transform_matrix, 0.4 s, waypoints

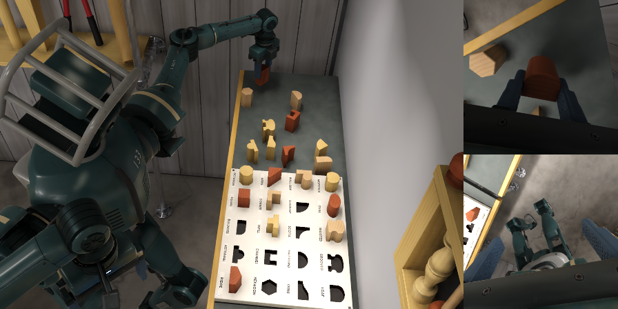R 290 -218 367, 0 0 -100, -35 -94 0, 110. L 74 784 98, 0 1 -100, 24 97 1, 43. Base. Camera 649 -426 1124, -34 58 -74, 86 51 1
right matrix: 0.938 -0.345 0.000 0.290 -0.345 -0.938 -0.003 -0.218 0.001 0.003 -1.000 0.367; gripper: 0.110
left matrix: -0.971 0.238 0.000 0.074 0.238 0.971 0.005 0.784 0.002 0.005 -1.000 0.098; gripper: 0.043
base: 0.000 0.000 0.000

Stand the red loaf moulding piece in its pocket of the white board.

left matrix: -0.775 0.632 0.006 0.168 0.632 0.775 -0.001 0.678 -0.005 0.003 -1.000 0.144; gripper: 0.030
